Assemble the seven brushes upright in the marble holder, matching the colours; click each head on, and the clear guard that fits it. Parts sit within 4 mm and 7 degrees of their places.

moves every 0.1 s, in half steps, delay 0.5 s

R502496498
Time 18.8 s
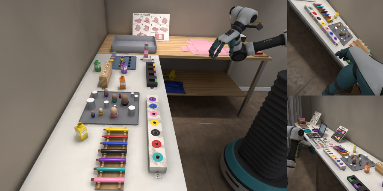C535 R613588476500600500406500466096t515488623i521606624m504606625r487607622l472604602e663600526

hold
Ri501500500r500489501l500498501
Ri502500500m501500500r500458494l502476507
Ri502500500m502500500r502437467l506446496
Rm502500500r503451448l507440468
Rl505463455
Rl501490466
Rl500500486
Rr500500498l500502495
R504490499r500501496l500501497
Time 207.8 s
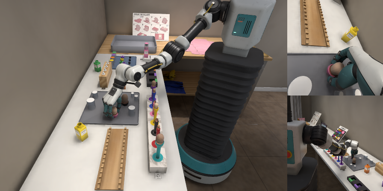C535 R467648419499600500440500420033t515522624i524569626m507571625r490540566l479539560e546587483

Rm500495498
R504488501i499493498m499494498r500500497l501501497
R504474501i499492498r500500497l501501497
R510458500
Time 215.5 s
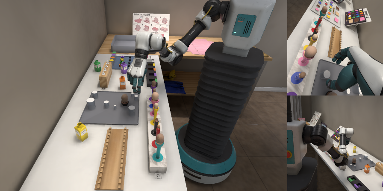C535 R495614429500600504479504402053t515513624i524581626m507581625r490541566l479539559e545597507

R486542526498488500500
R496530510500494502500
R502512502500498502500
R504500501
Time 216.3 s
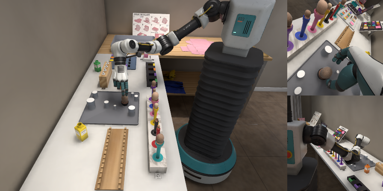C535 R478631446500600500514500401053t515513624i524580626m507581625r490541566l479539559e536589516

R504548501500500498500
R504554501
R504550501
R504538501
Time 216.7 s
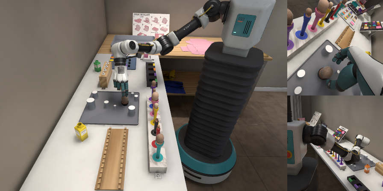C535 R478631446500600500514500401053t515513624i524580626m507581625r490541566l479539559e537590516

R504526503
R504518501
R502508500
R502500500
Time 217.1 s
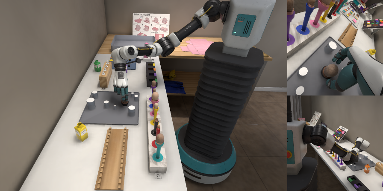C535 R478642446501600500514500401053t515513624i524580626m507581625r490541566l479539559e538592513

hold
hold
Rt500505500i500495500m500495500
hold
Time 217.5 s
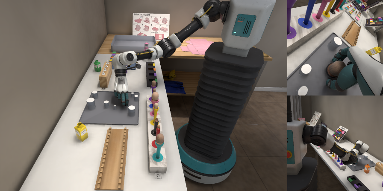C535 R478648446501600500514500401053t515513624i524580626m507581625r490541566l479539559e539592511

Rt500505500i500495500m500495500
Rt500504500i500494500m500495500
Rt500504500i500494500m500495500
Rt500504500i500494500m500495500
Rt500500499i500498500m499500500
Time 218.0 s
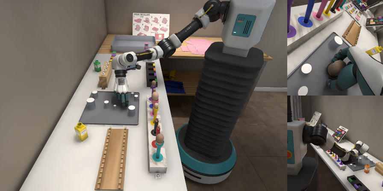C535 R478648446501600500514500401048t515515624i524578626m507578625r490541566l479539559e539592511

Rt500507499i500496499m500498499r500500499l500500499
Rt501515497i499494498m500495498r500500497l501500498
Rt501519497i499492498m500493498l501500497
R504492501i499491498m500493498r500500497
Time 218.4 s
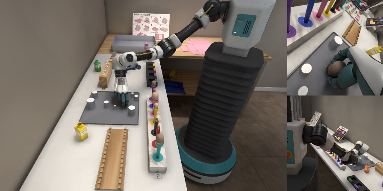C535 R478648446501600500514500401039t515519625i524572626m507573625r490541566l479539559e539592511

R504480501i499490498m500492498r500500497l501501497
R504466499t502517496r500500497
R508450485500504500500r500500497l500500498
R515440468502508500500r500501497l500500498
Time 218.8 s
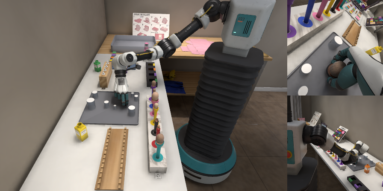C535 R478648446501600500514500401036t515520624i524571625m506572625r490541564l479539558e539592511

R525436443502514500500
R534434425502518500500r500501497l500501498
R540436413500520500500
R545440410500522500500
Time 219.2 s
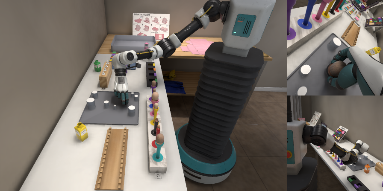C535 R478644445501600500514500401036t515521624i524571625m506572625r490540561l479540555e539592512

R547442410500524500500r500501499l500501499
R548444415500526500500
R552444413500526500500
R556446414500526502500
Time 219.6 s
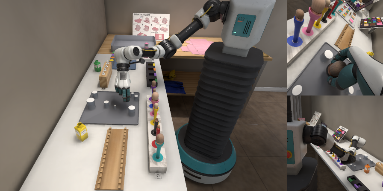C535 R484632433501600501503501400036t515521624i524571625m506572625r490541557l479540552e542594504

R560448416500526502500
R562452419500526502500
R566460417498528502500
R569474422498528502500
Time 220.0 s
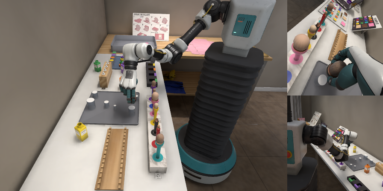C535 R493621415501600501485501401036t515521624i524571625m506572625r490542556l478541551e550595488

R567496434497524504500
R557518450499520504500
R537530472500512502500
R520532489500506500500
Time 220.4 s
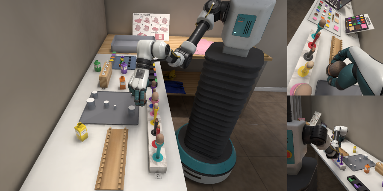C535 R505611397501600500467501406036t515521624i524571625m506572625r490542556l478541551e563593472

R506520499
hold
hold
R504496501t503517497r499501499
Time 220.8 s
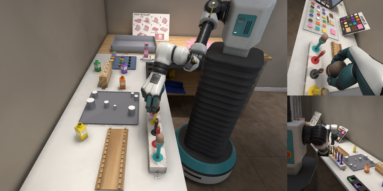C535 R517612384499600499452499412036t515521624i524571625m506572625r490542556l478541551e575593464

hold
R504500501
R502506500
R502510500
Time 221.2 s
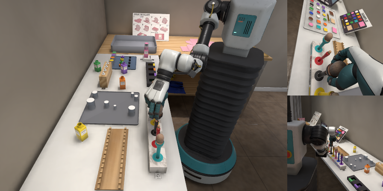C535 R518616384500600499451499413036t515521624i524571625m506572625r490542556l478541551e576594464

R502510500
R502510500
R502510500
hold
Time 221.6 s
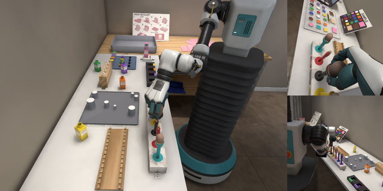C535 R518616384500600499451499413036t517520625i524571626m506571625r490543556l478541551e576594464

R504506503t500518496
hold
hold
hold
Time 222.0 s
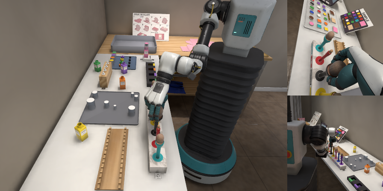C535 R518619383499600499451499413036t517520625i524571625m506571625r490543556l478541551e576594465

R504490503
R504478503
R502478500
hold
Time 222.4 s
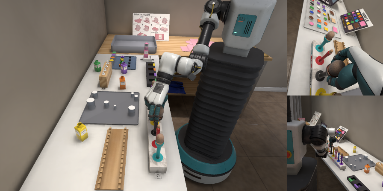C535 R518619383499600499451498413035t516520625i524571625m506571624r490543556l478541551e576594465

hold
hold
hold
R502502500498500498500
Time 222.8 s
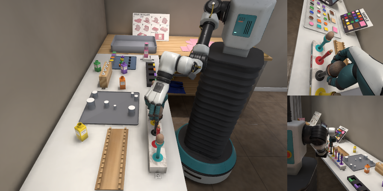C535 R518617384500600499451499413036t516520625i524571626m506571625r490543556l478541551e576594464

R502508500499500496500
R502510500499500496500
R502508500
R502508500
